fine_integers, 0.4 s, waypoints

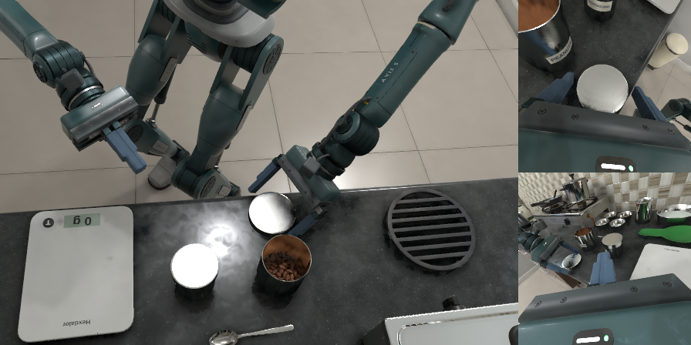R 444 267 143, 17 95 -25, 99 -17 0, 0. L 310 456 17, 65 -25 -72, -35 -94 0, 106. Camera 693 607 787, -48 -24 -84, -60 79 11
44351,26742,14286,-15393,-12898,-11834,0,30975,45627,1733,27463,-5026,11169,10580

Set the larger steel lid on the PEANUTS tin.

44371,26765,14266,-15428,-12945,-11784,0,30939,45617,1705,27522,-4939,11220,7080
